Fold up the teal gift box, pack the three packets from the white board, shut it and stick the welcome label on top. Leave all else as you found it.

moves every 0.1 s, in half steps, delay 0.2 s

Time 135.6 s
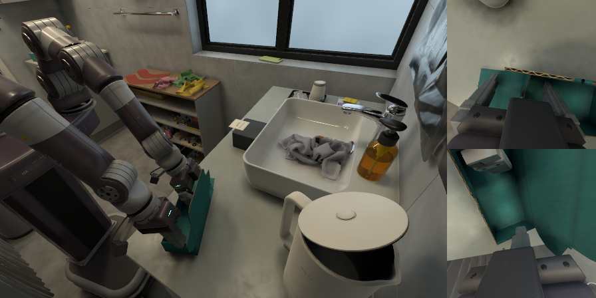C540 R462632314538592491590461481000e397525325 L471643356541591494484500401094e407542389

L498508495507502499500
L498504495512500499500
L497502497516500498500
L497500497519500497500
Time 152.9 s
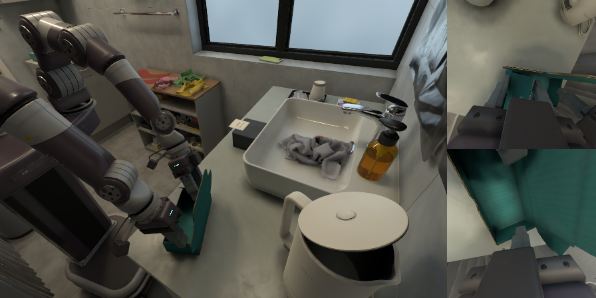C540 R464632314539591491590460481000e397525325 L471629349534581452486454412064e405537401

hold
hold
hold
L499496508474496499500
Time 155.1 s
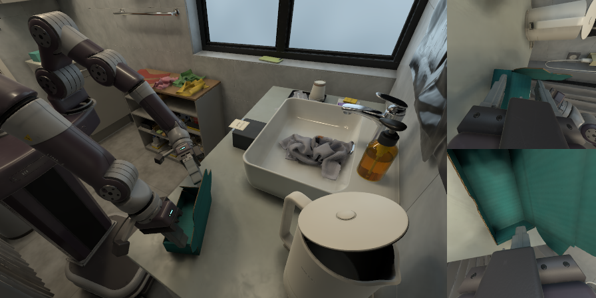C540 R464632314539591491590460481000e397525325 L471627354541533415494408461049e406553413

L499510493548508499500
L498508490566510499496
L497510492572510499500
L499512493572516495496
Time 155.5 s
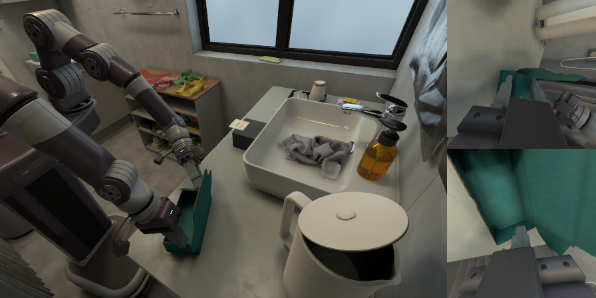C540 R464632314539591491590460481000e397525325 L471629353539553425492421440035e405548411

L498512495574530487500
L497510497566538483496
L499504497542526488500
hold
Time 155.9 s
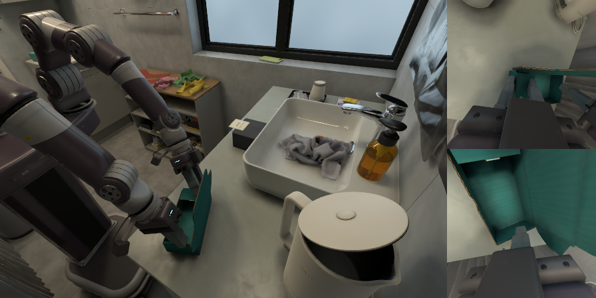C540 R464632314539591491590460481000e397525325 L471632352534584458471466410027e409532398

hold
hold
hold
hold
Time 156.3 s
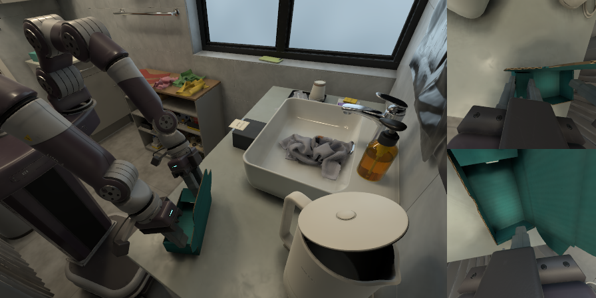C540 R464632314539591491590460481000e397525325 L471632352534586462467473410027e411530396

L497496497514518493500
L493494495524534484500
L494496493524532484500
L495500496517520490500
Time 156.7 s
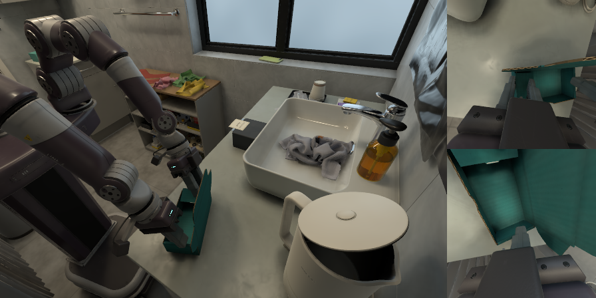C540 R464632314539592491590460481000e397525325 L470631351534587465455483412027e411528394

L496502498513514495500
L496504498511512494500
L497504497511510494500
L497504497513510495500
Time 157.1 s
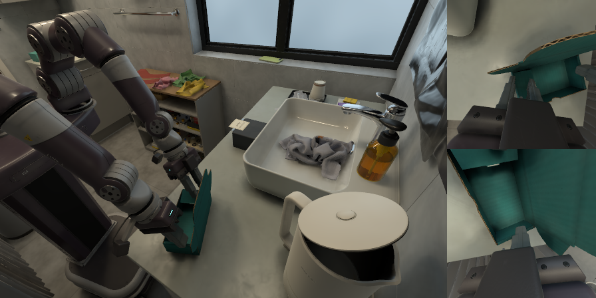C540 R464632314539591491590460481000e397525325 L470631351535589470445494417027e412526392

L497504497512512497500
L497506497511512496500
L495506496513514495500
Re506512501 L493510495526524492500e488514484
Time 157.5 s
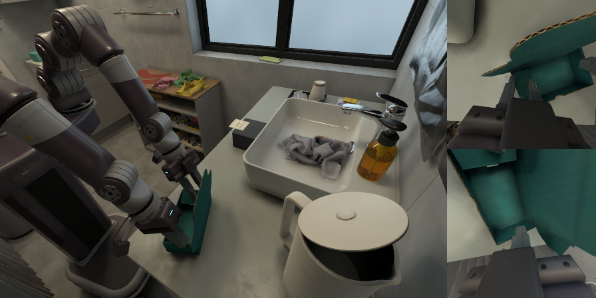C540 R464632314539591491590460481000e397525325 L469631351537589474438503422027e414523388

Re506512501 L492512494538536488500e478522480
L491516496551548483503
L489514500553556484500
L490514502548554490500
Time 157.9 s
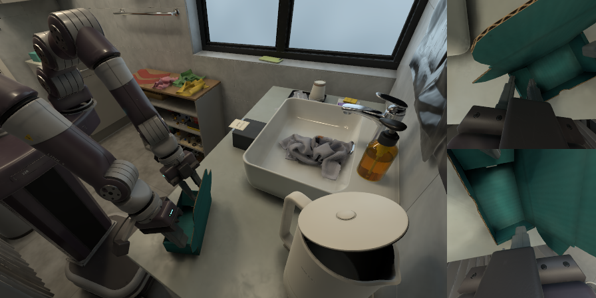C540 R464632314539591491590460481000e397525325 L468633350539591486422525443031e411526384

L492512503541548496500
L494510504531540498500
L496508505522532499500
L497508507514524502500
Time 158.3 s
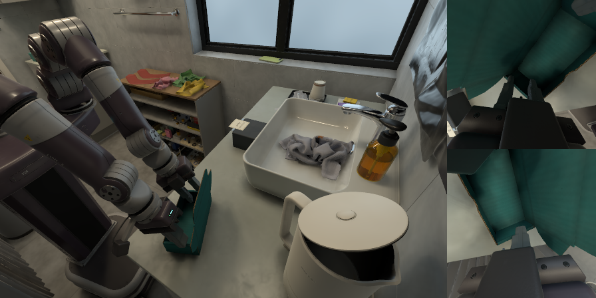C540 R464632314539591491589460481000e397525325 L467634351541591499411540478032e410528380

L499506508507514503500
L499506508
hold
hold
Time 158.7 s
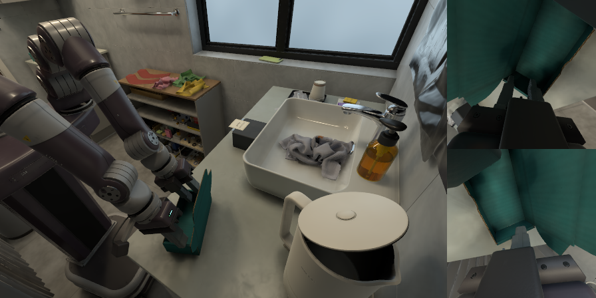C540 R464632314540591491589459481000e397525325 L467634351542591500409541495031e409528379

L500502509
L500498511
L500496511
L501494512
hold
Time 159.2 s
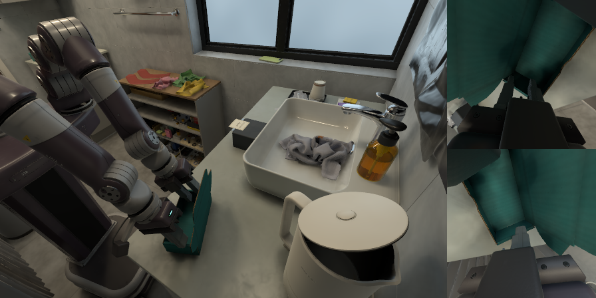C540 R464632314539591491590460481000e397525325 L467634351541591500409541495031e409527380

hold
L500506509
L500514509
L499518508
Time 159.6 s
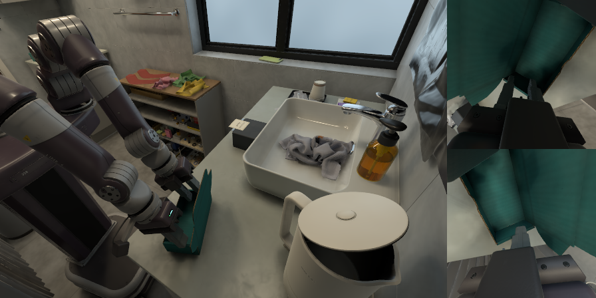C540 R464632314539591491589460481000e397525326 L467633351541591499409541495031e409527380

L499522508
L499526506
L499530506
hold
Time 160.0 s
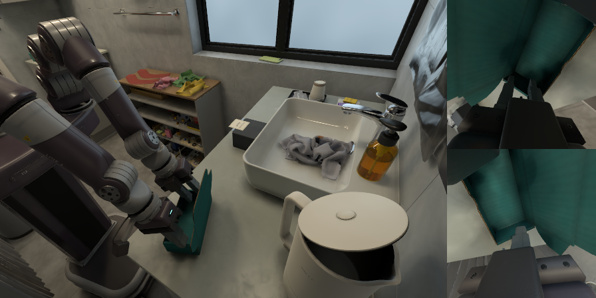C540 R464632314540591491589459481000e397525325 L467634351542591500409542495031e409528380

L499530506500500504500
hold
hold
L499518508
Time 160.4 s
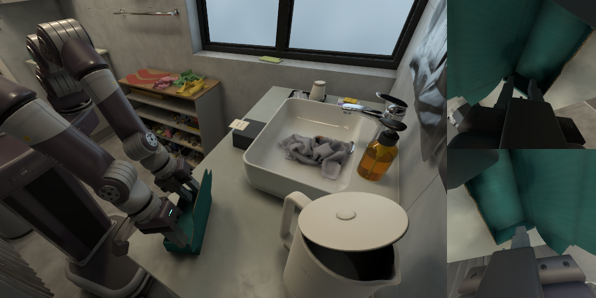C540 R464632314540591491589459481000e397526325 L467634351544590501410544494032e409529379

L499508508
L500498509
L500492511
L500490511
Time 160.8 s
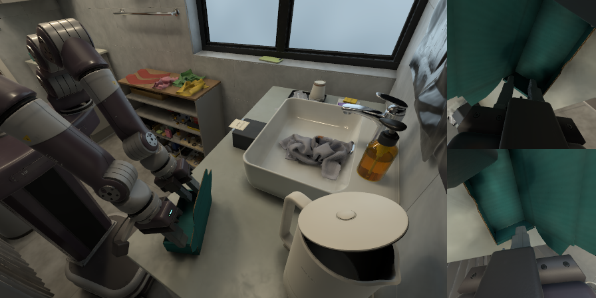C540 R464632314540591491589459481000e397525325 L467634351543590500410543495032e409528379

hold
hold
L500500511
hold
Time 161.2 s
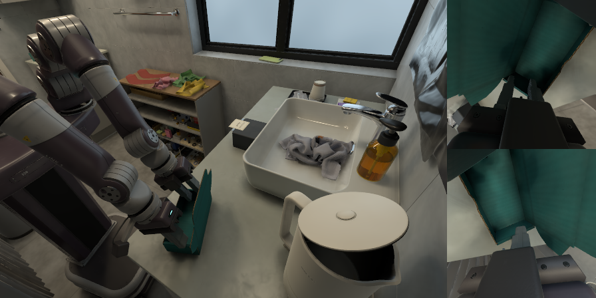C540 R464632314539591491589460481000e397525325 L467633351542591499409541495031e409527380

L500504511
L500508511
L500512509
L500512509
L499516506
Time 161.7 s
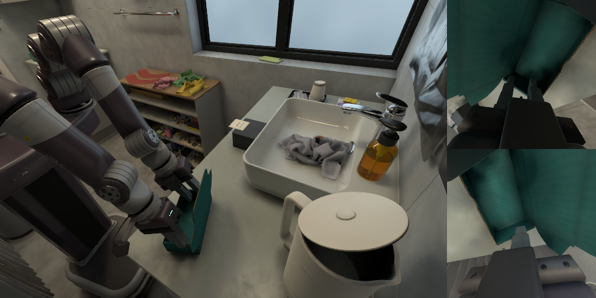C540 R464632315540591491590460481000e397525326 L467634351541591499409541494031e409527380

L499524506
L499528506
L499532506
L499532506
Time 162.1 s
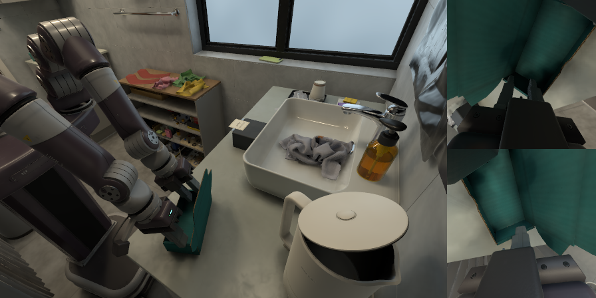C540 R464632315540591491589459481000e397526325 L467634351542591500410542494031e409528380

hold
hold
L500520504499498506500
L499508502497494507500
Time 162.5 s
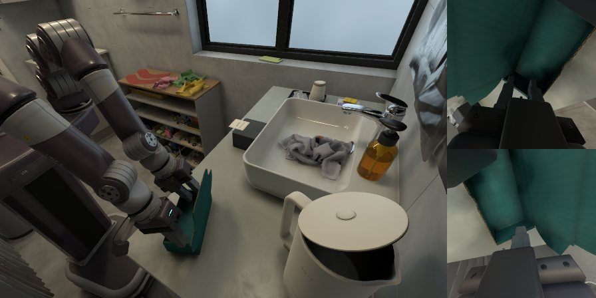C540 R464632315540591491589459481000e397526325 L467634351544590501410544494032e409529379

L501498498486478507500
L502492496475466507500
L502492496479472504500
hold
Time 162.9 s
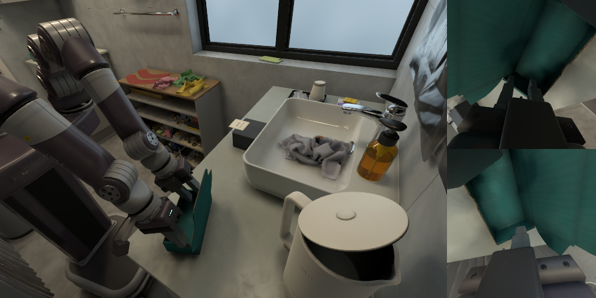C540 R464632315540591491589459481000e397525325 L467634351542591500411541483031e409528380

hold
hold
L499498502497498501500
L502492505488490503500
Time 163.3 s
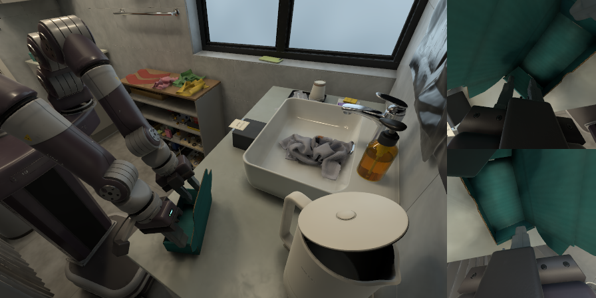C540 R464632315539591491590460481000e397525325 L467633350541591497412539472031e409527381

L506484507474478504500
L508486512461462509500
L507490518452450514500
L508494517458454512500
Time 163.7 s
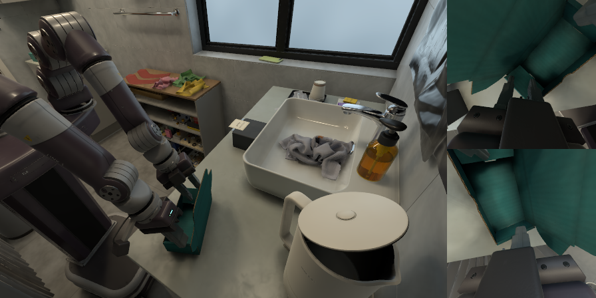C540 R464632315539591491590460481000e397525325 L467631351540591492414534462031e410525383

L505496509478476506500
Re506512501 Le496504509
L498498499500500500500
Re506512501 Le484514511
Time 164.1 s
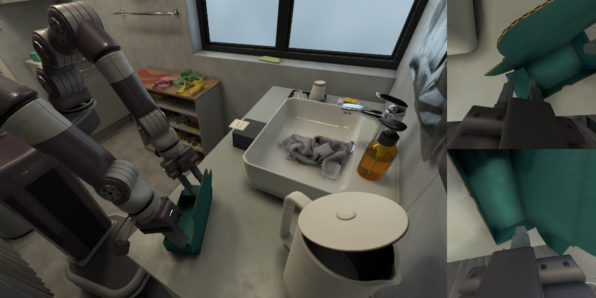C540 R464632315539591491590460481000e397525325 L469630354538590478428514432031e412522389

Re506512501 L500500500e482518512
Re506512496 Le481522513
Re506512496 Le482522512
Re506512496 L499500502497494503503e482522516
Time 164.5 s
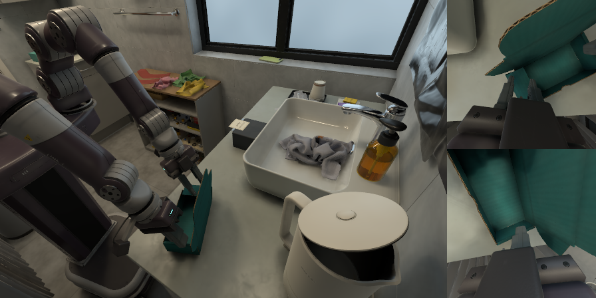C540 R464632315539591491590460481000e397525325 L469629354538590478428514432031e410524391

Re505512498 L504502511480476511500e491520526
Re504510500 L509504519461458518500e493526541
Re506512501 L512506523453446523500e495532546
Re506512501 L514508524455440528500e498530539
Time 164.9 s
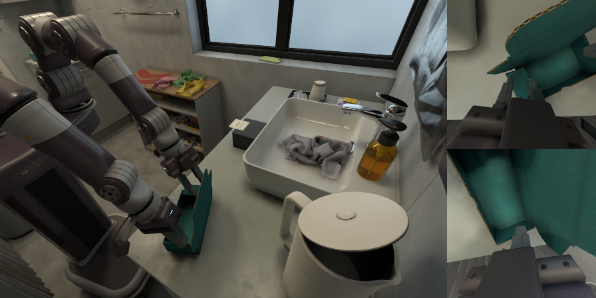C540 R464632315540591491590460481000e397525325 L469630355536590476432508427034e406528394

L513508519463446525503
L509506510480468515500
hold
hold
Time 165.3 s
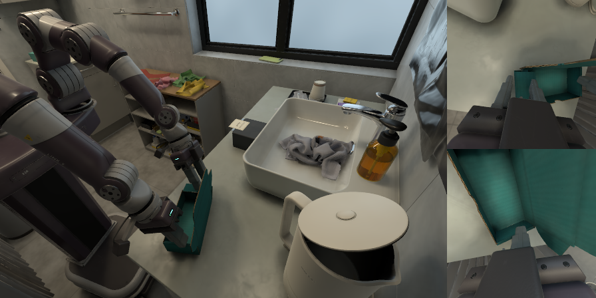C540 R464632315539591491590460481000e397525325 L472631359533587463468473409037e406534402

L498500499500500500500
hold
hold
L500508491486506502500
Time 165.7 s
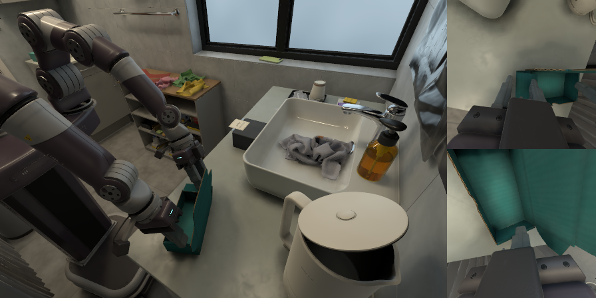C540 R464632315539591491590460481000e397525325 L472632360533586462473470409037e406535403

L498512484474512504505
L501504478479510502500
L501496478
L501494478504498500500
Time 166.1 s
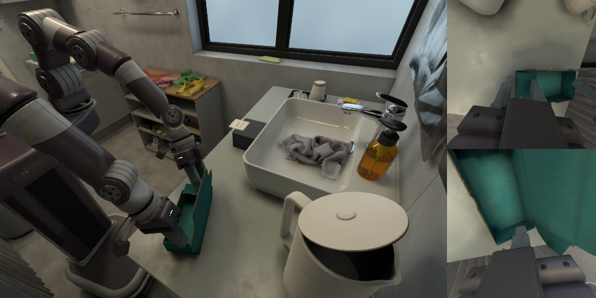C540 R464632315539591491590460481000e397525325 L472633358530582451469460414042e406541406

L500496480512496499493
L499496482518498493500
L496498483525506489491
L496492485529522484500
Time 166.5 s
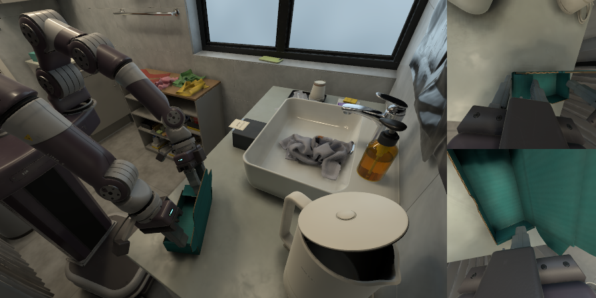C540 R464632315539591491590460481000e397525325 L472632354531584455469464412035e407538401

L494492489533536480500
L491498492538544478500
L489508491545550476500
L489512491552556477500
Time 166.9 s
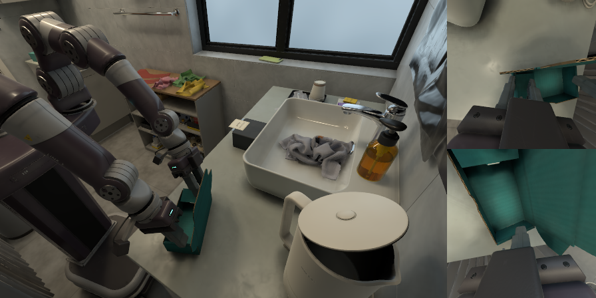C540 R464632315539591491590460481000e397525325 L471631351535588468450488414028e408532395

L487514494556558481506
L487516499557558486500
L488514503553556488503
L489512506544552493500
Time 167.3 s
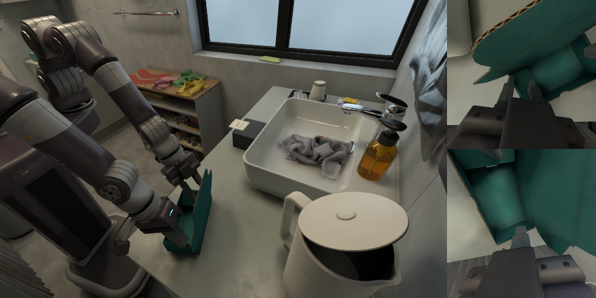C540 R464632315539591491590459481000e397525325 L469633350539591486422525443035e406532387

L492508509538546497500
L493504510531540498500
L496500509524532500500
L498498510514520502500
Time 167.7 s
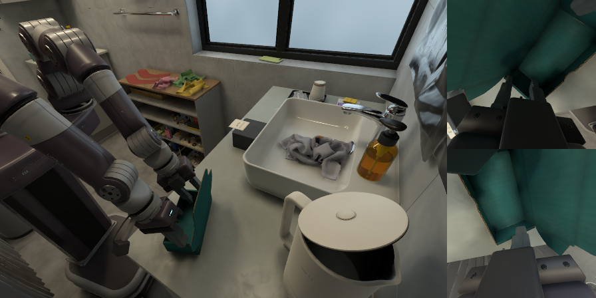C540 R464632315540591491589459481000e397525325 L467634351541591499411540480038e405534384

L499498513
hold
hold
hold
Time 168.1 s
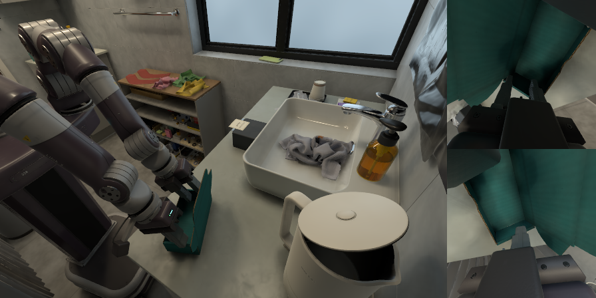C540 R464632314540591491589459481000e397525325 L467634351542591501409542499038e405533383

hold
L500502511512492499500
L500502509516488498500
L501502507513490499500
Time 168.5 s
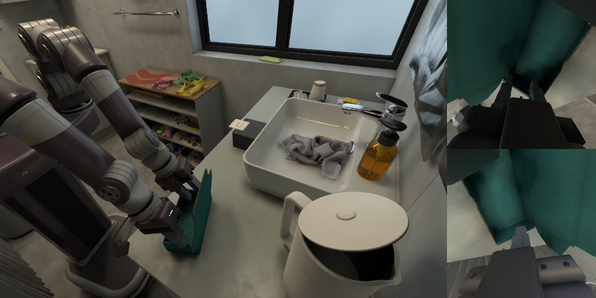C540 R464632314540591491589459481000e397525325 L467634351542591501409542499038e405533383

L499502506
L499508506
L500512504
L499516502500500500500
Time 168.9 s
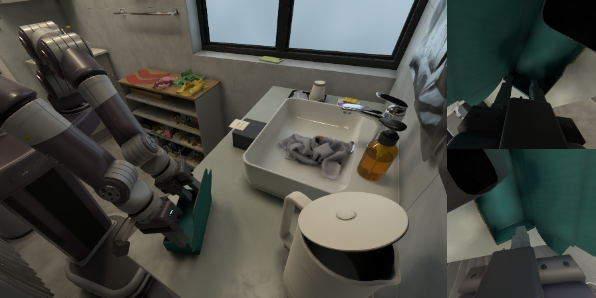C540 R464632315540591491589459481000e397525326 L467634351542590510410543496037e405536381

L499522502
L499528502
L499532502
L499534502
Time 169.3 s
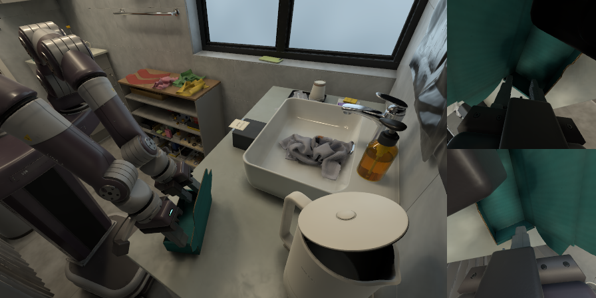C540 R464632315540591491589459481000e397526325 L467635351544589509410544496038e405537380

hold
hold
L498520504
L499508506
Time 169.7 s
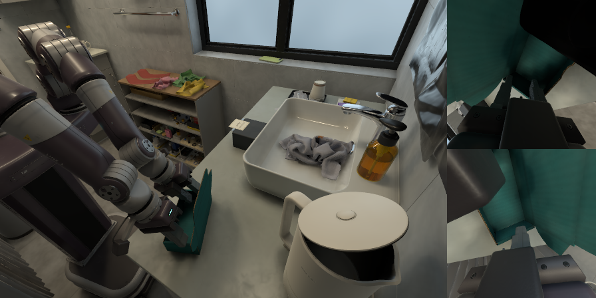C540 R464632315540591491589459482000e397526325 L467635351546588510411546497039e404537380

L499500506
L500494509
L500492511
L501494513501500503500
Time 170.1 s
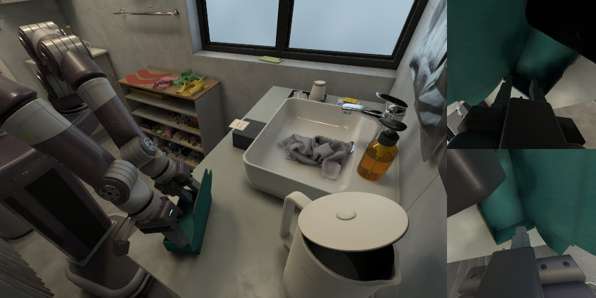C540 R464632315540591491589459481000e397525326 L467635351544589510410544497038e404536380

L500500515501502503500
hold
L499502517504500502500
L500500515
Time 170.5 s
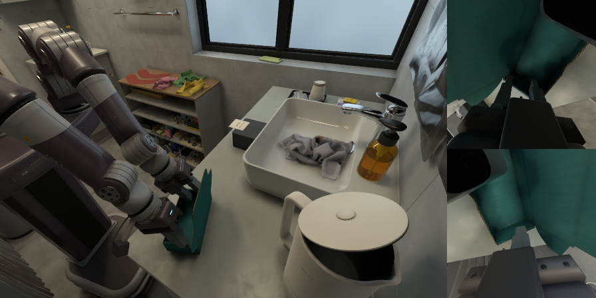C540 R464632314540591491589459481000e397525325 L467633351543590508410543497038e405534381

hold
hold
L500504515506500501500
L501508518
L501512518
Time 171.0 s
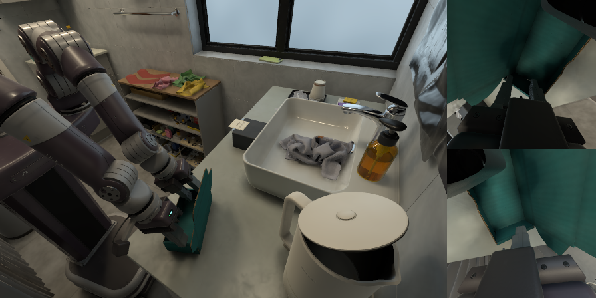C540 R464632315540591492589459481000e397525326 L467633352543590507410543498038e405534382

L500514515
L501516513
L499522513
L500528511505500502500
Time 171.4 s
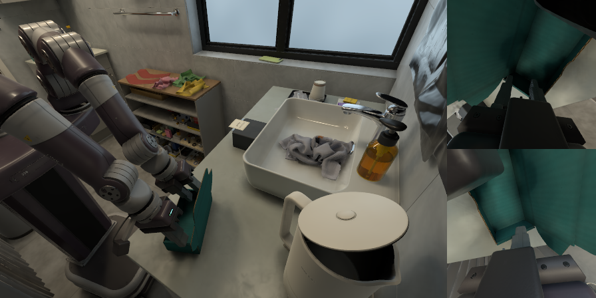C540 R464632315540591492589459481000e397525326 L467634352543590508410543498037e405535381

L499532508
L499532508
hold
hold
